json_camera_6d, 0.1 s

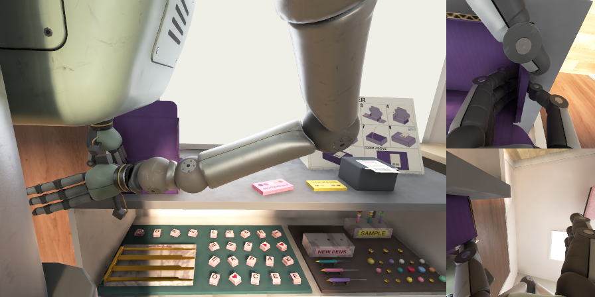R -361 80 560, -96 10 27, -23 31 -92, 126, tips 0 -88 138, 23 87 140, 0 86 141, -23 87 141. L -341 75 715, -5 91 41, -100 -1 -10, 5, tips 0 12 144, 23 -11 145, 0 -11 145, -23 -11 146. Base. Camera 1029, 4 -96 -28
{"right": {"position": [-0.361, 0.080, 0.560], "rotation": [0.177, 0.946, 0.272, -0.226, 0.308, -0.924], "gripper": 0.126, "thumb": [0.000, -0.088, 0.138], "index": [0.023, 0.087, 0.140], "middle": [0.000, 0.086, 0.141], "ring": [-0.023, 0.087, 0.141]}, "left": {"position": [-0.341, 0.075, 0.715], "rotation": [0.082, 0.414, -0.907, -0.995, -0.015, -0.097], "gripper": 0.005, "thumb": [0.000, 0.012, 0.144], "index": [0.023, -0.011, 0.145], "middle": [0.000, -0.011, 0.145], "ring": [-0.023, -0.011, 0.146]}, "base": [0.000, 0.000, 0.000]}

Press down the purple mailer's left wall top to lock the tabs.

{"right": {"position": [-0.360, 0.088, 0.563], "rotation": [0.175, 0.958, 0.229, -0.223, 0.265, -0.938], "gripper": 0.126, "thumb": [0.000, -0.087, 0.139], "index": [0.023, 0.087, 0.140], "middle": [0.000, 0.086, 0.141], "ring": [-0.023, 0.087, 0.140]}, "left": {"position": [-0.341, 0.075, 0.715], "rotation": [0.083, 0.413, -0.907, -0.995, -0.015, -0.097], "gripper": 0.000, "thumb": [0.000, 0.010, 0.143], "index": [0.023, -0.008, 0.144], "middle": [0.000, -0.008, 0.144], "ring": [-0.023, -0.008, 0.144]}, "base": [0.000, 0.000, 0.000]}
